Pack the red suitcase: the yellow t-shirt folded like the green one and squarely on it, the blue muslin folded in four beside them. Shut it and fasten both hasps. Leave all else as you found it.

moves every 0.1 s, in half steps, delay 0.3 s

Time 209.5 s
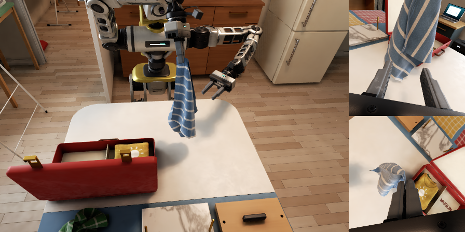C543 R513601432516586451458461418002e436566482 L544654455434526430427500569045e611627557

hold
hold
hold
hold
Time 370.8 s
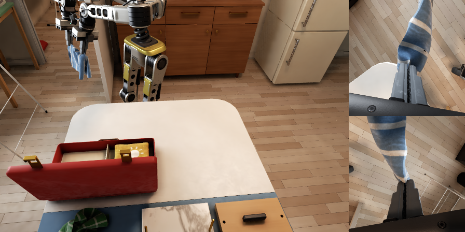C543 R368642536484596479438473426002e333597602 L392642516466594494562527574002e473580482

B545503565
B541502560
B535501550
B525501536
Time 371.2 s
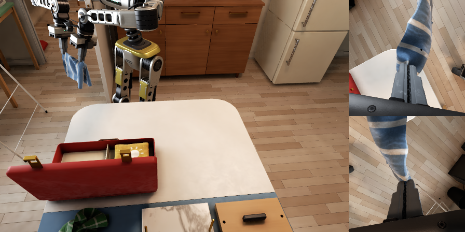C543 R371643504489597476454474415002e324597565 L398642489468594488546526585002e483581473

B513501519
R500498504 L500498504
L498498504 B499500500
B500500501
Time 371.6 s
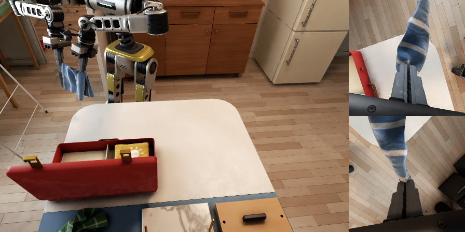C543 R375643487492597475464474410002e321597542 L403643475470594485536526589002e490581469

B503500504
R500502498 B504500506
B505500507
B506500508
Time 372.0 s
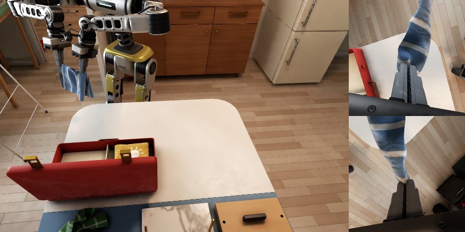C543 R375642487492596475464474410002e321597542 L404642475470594484536526590002e490581469

B507500509
B507500510
B508500511
B508500512
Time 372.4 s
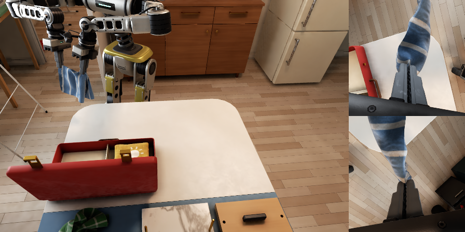C543 R376643483492596475467474409002e321597537 L405642472470594484533526591002e492581468

L500500500 B509500513
B509500513
B510500514
B510500514
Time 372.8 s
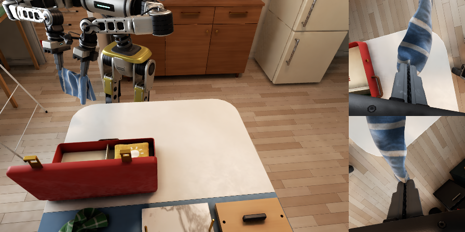C543 R378643478493597475469474408002e321597529 L407642469471594483531526592002e494581467

B510500515
B511500515
B511500516
B511500515
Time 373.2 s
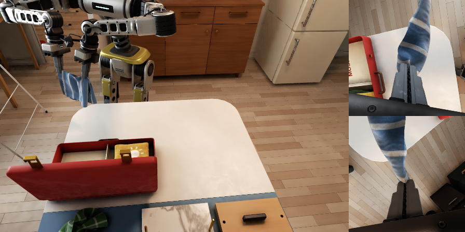C543 R380643472494597474473474407002e321597521 L410642464472594482527526593002e497581466

B510500515
B510501515
B510501515
B510500514
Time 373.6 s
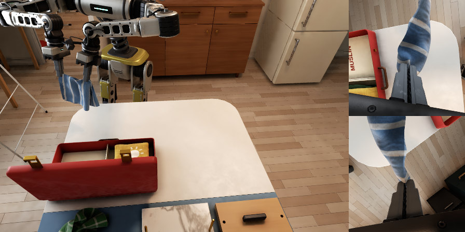C543 R383643466495597474478474406002e322597511 L413642458472594480522526594002e500581465

B510500514
B509500513
B509500512
B508500512
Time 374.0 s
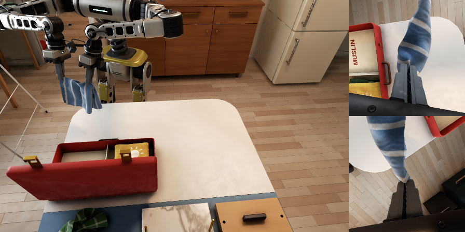C543 R387643459497597474483474405002e323597502 L417642453474594479518526595002e503581464

B507500511
B506500509
B506500508
B505500508
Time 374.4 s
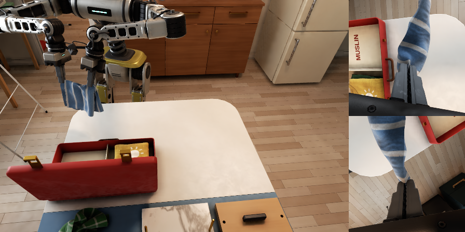C543 R389643454498597474486474405002e324597495 L420642450474594478514526595002e506581463

B504500506
B504500505
B503500503
B502500502
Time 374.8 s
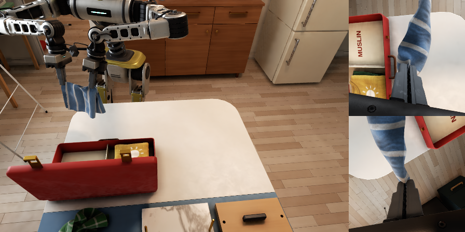C543 R391643451498597474488474404002e325597491 L422642447475594477512526596002e507581463

hold
hold
hold
hold
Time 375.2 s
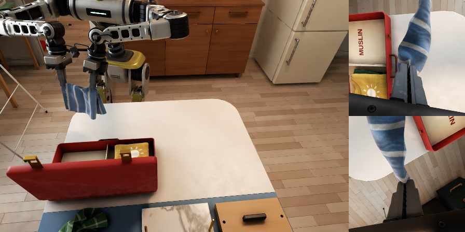C543 R392643450499597474489474404002e325597489 L423642446475594477511526596002e508581463

hold
hold
hold
hold
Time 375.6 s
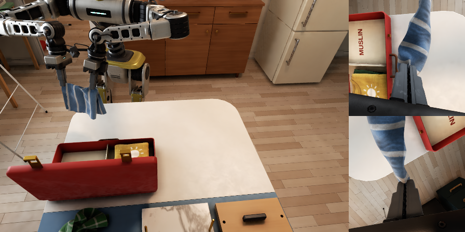C543 R392643450499596474489474404002e325597489 L423642446475594477511526596002e508581463

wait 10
B500500505
B500500519
B500500536
R504500500 L504500500 B500500550
B500500555
B500500550
B500500536
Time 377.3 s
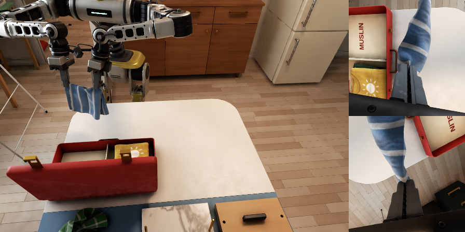C543 R402643447501597474498474403002e332597480 L433642447477594475502526596002e516581471

L498500500 B500500517
hold
R496500500 L496500500
L498500500
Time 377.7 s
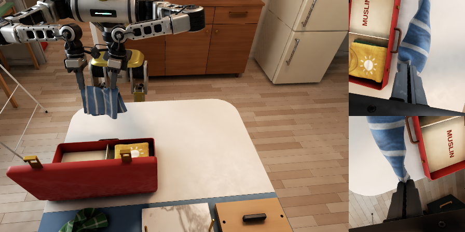C543 R414643446504597474509474404002e341597470 L445642448480594472491526596002e525581482

hold
hold
L500500500
R498500498 L498500498
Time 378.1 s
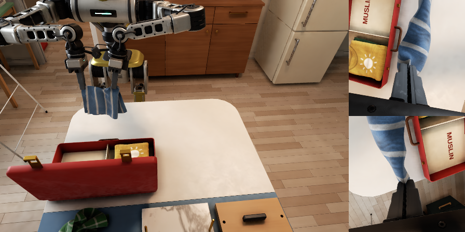C543 R413643446504596474509474404002e340597470 L444642448480594473491526596002e524581482

R494498486498500500500 L494498488498500500500
R489496472494500500500 L489496474494500500500
R485496463492498500500 L485496465492498500500
R483498459490498500500 L485498461490498500500
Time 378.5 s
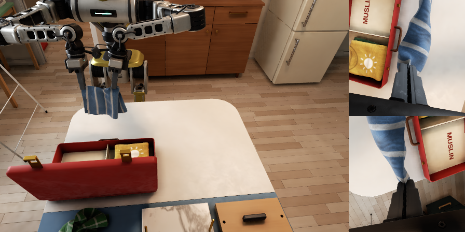C543 R413643445504596474509474404002e340597470 L444642448480594472491526596002e524581481

R483498457488498498500 L485498457490498500500
R484498453488498498500 L486496455488498498500
R484496449488498500500 L484496453488500498500
R484498447488500500500 L484498449488500500500
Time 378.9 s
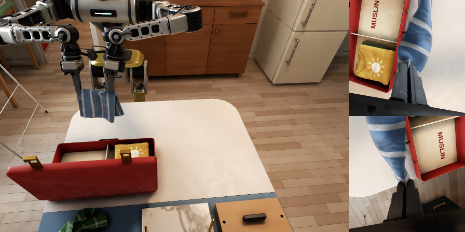C543 R410642436505594467510466406002e337597472 L441642439481592466490533594002e519581478

R484498445488500498500 L484500447488498500500e476496487
R484498445486498498500 L484500445486498498500
R486500443486498500500 L486498443484498497500
R488500442486500500500 L488500444486500500500
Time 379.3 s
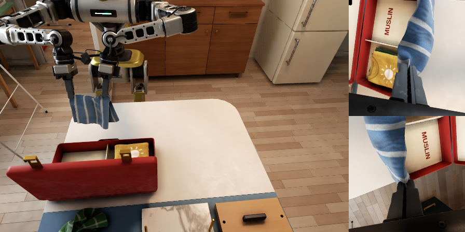C543 R407642426506591460510459409002e336598473 L437641430482589459490540591002e514581475

R490500440486500498500 L490500442486500500500
R492500440484500497500 L490500440486500498500
R492500442484500497500 L492500440486500498500
R492502442486500500500e508500496 L494502442484500499500
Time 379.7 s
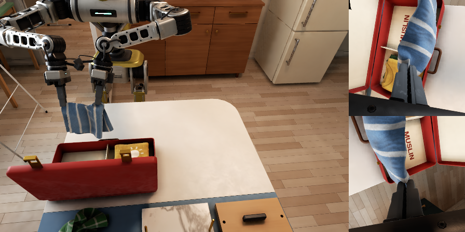C543 R404641413507587451510450414002e335599473 L434641417483585449490550586002e508582472

R494504442486500500500 L494504444484500499500
R494506442486500498500 L496508444486500498500
R494508444486500498500 L494508444486500498500e474512491
R496508446486500498500 L496508446488500500500e474512491
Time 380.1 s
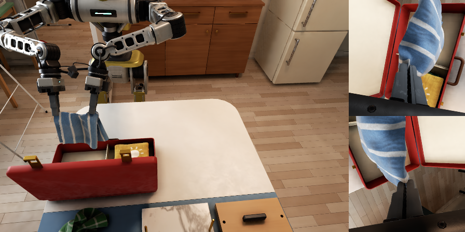C543 R402642400508581442510441420002e338600472 L433642404484579440491559580002e503585470

R498508450488500500500 L498508450488500500500e478514493
R500508454488500500500 L500508452488500500500e474514491
R500510456488500500500 L500508456488498500500
R499510458490500498500 L499508460490500500500
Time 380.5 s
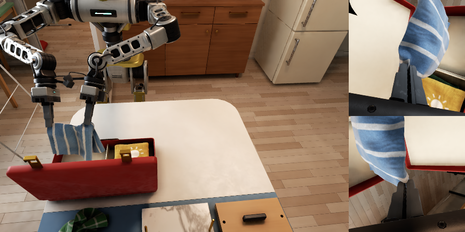C543 R401644386510574433509433426002e341602470 L431644391485572432492567574002e497588468

R499508462490500498500 L499508462490500498500
R501506468492500500500 L501508466492500498500
R501504480494500500500 L501504480
L500500494498500500500
